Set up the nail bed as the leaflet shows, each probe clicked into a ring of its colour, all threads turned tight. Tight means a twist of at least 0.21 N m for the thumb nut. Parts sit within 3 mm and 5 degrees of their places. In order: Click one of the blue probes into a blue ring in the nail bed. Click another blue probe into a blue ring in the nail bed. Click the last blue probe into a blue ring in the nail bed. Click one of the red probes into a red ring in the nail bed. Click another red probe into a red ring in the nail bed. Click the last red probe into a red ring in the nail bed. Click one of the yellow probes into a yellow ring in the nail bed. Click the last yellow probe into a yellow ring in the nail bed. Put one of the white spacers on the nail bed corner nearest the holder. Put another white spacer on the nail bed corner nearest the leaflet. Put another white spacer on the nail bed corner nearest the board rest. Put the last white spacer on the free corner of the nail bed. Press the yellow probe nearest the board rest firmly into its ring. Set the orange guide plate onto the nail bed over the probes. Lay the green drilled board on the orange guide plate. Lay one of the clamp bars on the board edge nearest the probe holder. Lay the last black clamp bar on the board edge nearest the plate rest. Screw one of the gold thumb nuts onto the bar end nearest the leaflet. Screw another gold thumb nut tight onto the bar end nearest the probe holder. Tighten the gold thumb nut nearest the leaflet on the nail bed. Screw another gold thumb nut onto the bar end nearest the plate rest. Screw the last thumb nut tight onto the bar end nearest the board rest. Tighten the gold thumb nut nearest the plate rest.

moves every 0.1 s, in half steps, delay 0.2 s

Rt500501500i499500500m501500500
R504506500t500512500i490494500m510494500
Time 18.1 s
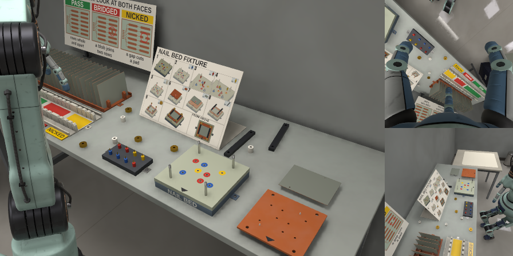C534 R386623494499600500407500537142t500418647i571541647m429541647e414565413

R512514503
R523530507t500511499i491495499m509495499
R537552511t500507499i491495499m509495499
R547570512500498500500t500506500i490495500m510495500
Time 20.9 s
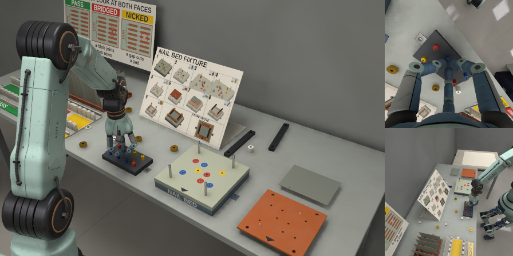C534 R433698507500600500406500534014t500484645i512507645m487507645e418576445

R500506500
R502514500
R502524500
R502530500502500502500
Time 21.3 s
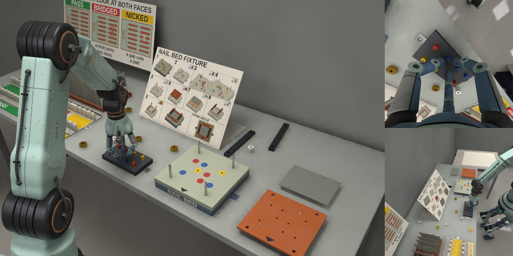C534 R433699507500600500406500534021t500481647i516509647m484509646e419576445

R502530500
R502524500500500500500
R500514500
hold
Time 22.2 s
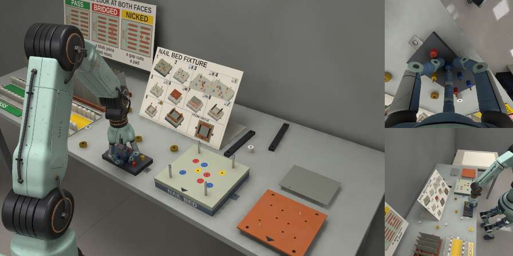C534 R433706507500600500406500534021t500482647i516509647m484509646e420579450

Rt500505500i496497500m504498500
Rt500505500i496497500m504498500
Rt500505500i495497500m504498500
Rt500502499i496498498m503498499
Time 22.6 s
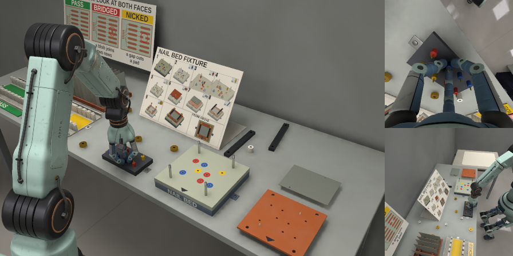C534 R433706507500600500406500534010t500488647i511506647m488507646e420579450

Rt500506496i491495494m508495495
Rt500510494i487493491m513492492
Rt500511493i486492491m513492491
R500494500t500510494i487493492m513493492
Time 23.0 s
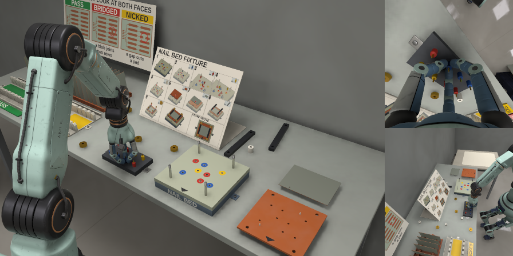C534 R433706507500600500406500534008t500489647i510505647m489506647e420579450

R500482500
R504462499t500510495
R513444496500496500500
R534444484500494500500
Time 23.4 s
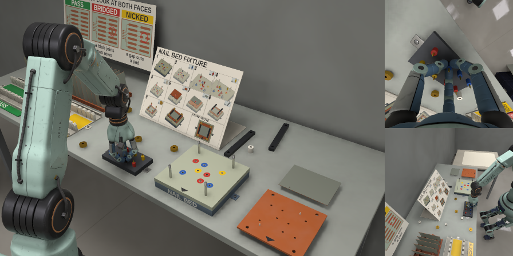C534 R433703507500600500406500534007t500489646i509505646m489506646e420578449

R564456472500492500500
R583472466500492500500
R589480463498492500500
R587482463498492500500
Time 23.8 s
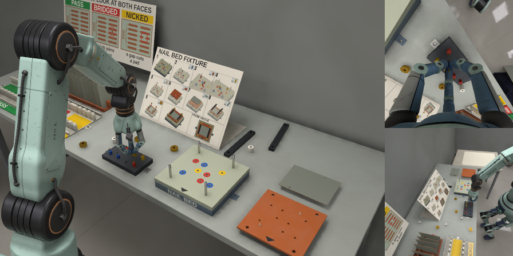C534 R443692503499600501404499529007t500489646i509505646m489506646e420574441

R590482461500492500500
R590484461500492498500
R590486461498492498500
R590492461498492498500
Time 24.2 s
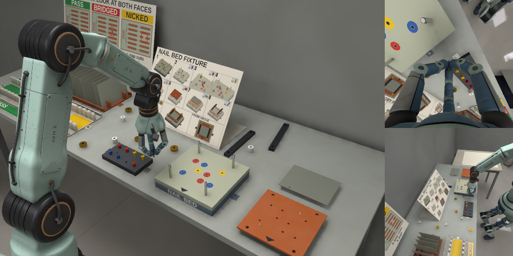C534 R463688494499600501403499523007t500489646i509505646m489506646e424573437

R587500463498492498500
R566514472500492500500
R532536486500494500500
R511540495
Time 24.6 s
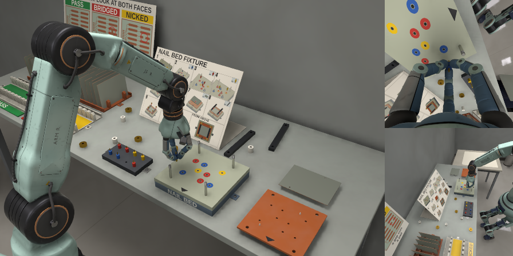C534 R482687486499600500401499517007t500489646i509505646m489506646e429574437

R500532500
R498518500
hold
hold
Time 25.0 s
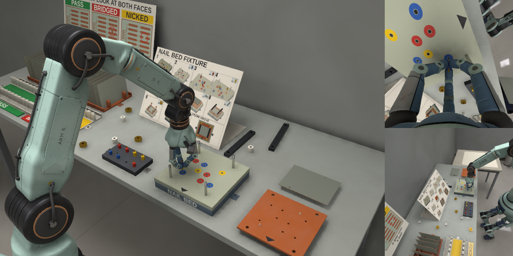C534 R484695485499600500401499515007t500489646i509505646m489506646e434577440

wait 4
R502506502t500512494i485492490m515491490
R502512502t500515492i481489487m519488487
R502514502502500502500i480489486m520488486
R500514500t500516491
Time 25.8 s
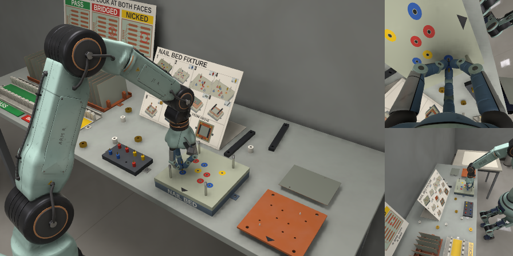C534 R484696485499600500401499515007t500489646i509505646m489506646e434577440

R500516500
R500518500
R500522500
R500524500
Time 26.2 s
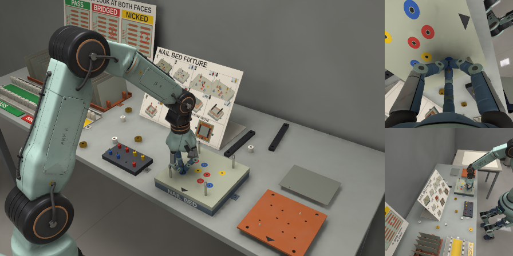C534 R484699485499600501401498515006t500490646i509505646m489506646e436578441

R498526500
R498528500
R500518502
R498514502
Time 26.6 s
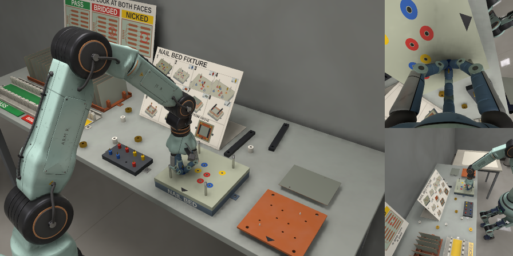C534 R484701485499600501401499515005t500490645i509505645m490506645e437579442

R498506502
R498498502
hold
hold
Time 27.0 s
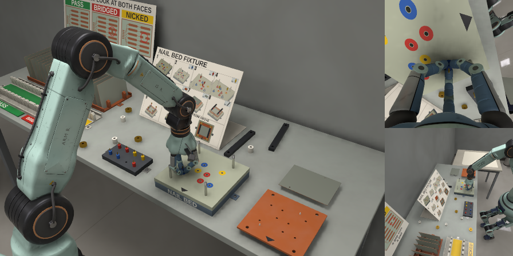C534 R484701485499600501401499515006t500490646i509505645m490506645e437579442

Rt500512493i484492490m515492491
Rt500504498i495497497m505497497
Rt500499500i501500500m499500500
Rt500497500i503502500m497502500
Rt500496500i504503500m496502500
Ri503502500m497502500
Rt500498500m499501500
Rt500498500i501501500
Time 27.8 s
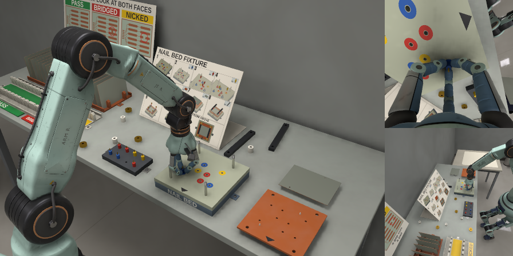C534 R484701485498600501401498515014t500486646i513507646m486507646e437579442

R502498500
R502490500
R500478500t500499500i501501500m499500500
R496456501m499501501
R485442506t500499501i502501501
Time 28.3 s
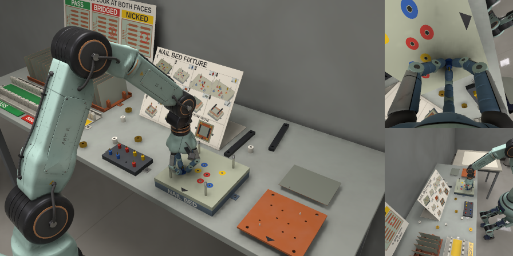C534 R484699485498600501401498515017t500483646i514508646m486508646e437579442

R455458521m499501501
R425482537498500498500t500499500
R408498543
R406506545
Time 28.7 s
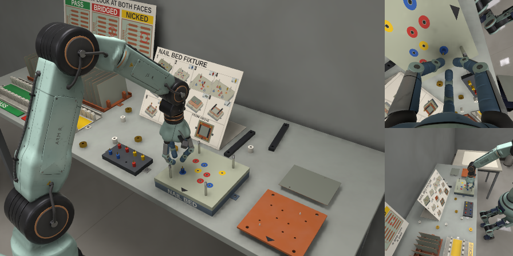C534 R478690488499600501401499515020t500482647i516509647m484509647e431575438

R408510545
R410510543
R408510543
R408510543500502500500
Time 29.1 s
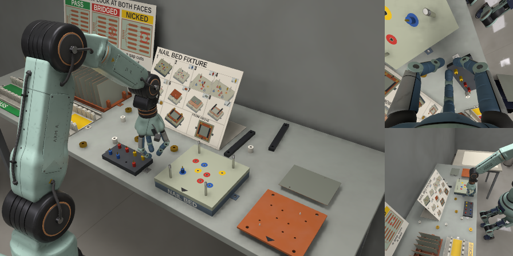C534 R457691498500600500401500515020t500482646i516509647m484509647e424574439

R410512545
R410512545
R416512540
R432514532
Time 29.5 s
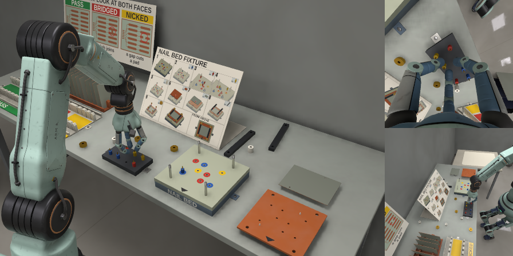C534 R437694508501600499401501516020t500482646i516509647m484509647e420575443

R457522519
R487524506
R500516500
R502506500
